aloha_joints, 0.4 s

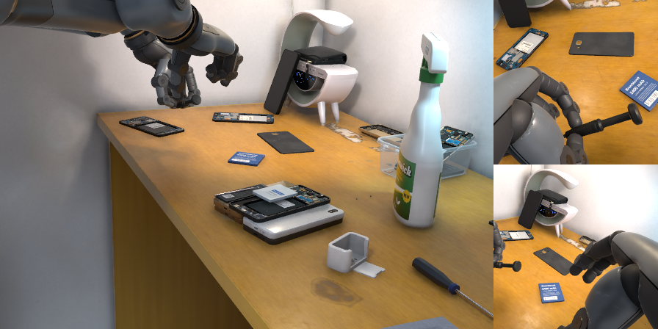R joints -31 56 -7 131 30 -27 44, 448 -284 173, 24 39 -89, 97 -5 24, 67, tips 17 5 124, 27 87 125, 6 90 125, -13 40 67. L joints 34 12 -61 84 14 -67 88, 535 -112 82, -15 -37 -92, -96 -16 22, 0, tips 17 -34 107, 25 -54 109, 6 -45 64, -14 -43 56. Torso joints 722. Base. Camera -174 -1048 377, 65 68 -32, 73 -68 4
[0.591, 0.208, -1.062, 1.475, 0.242, -1.176, 1.537, 0.00, 0.017, -0.034, 0.107, 0.025, -0.054, 0.109, 0.006, -0.045, 0.064, -0.014, -0.043, 0.056, -0.546, 0.975, -0.118, 2.284, 0.521, -0.474, 0.774, 0.70, 0.017, 0.005, 0.124, 0.027, 0.087, 0.125, 0.006, 0.090, 0.125, -0.013, 0.040, 0.067, 0.722, 0.000, 0.000, 0.000]

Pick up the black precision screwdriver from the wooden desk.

[0.592, 0.154, -1.055, 1.375, 0.393, -0.881, 1.455, 0.00, 0.021, -0.046, 0.102, 0.024, -0.045, 0.102, 0.006, -0.045, 0.063, -0.013, -0.042, 0.057, -0.457, 0.660, -0.094, 2.220, 0.458, -0.595, 1.010, 0.47, 0.017, 0.018, 0.124, 0.027, 0.079, 0.125, 0.006, 0.080, 0.125, -0.013, 0.040, 0.066, 0.723, 0.000, 0.000, 0.000]
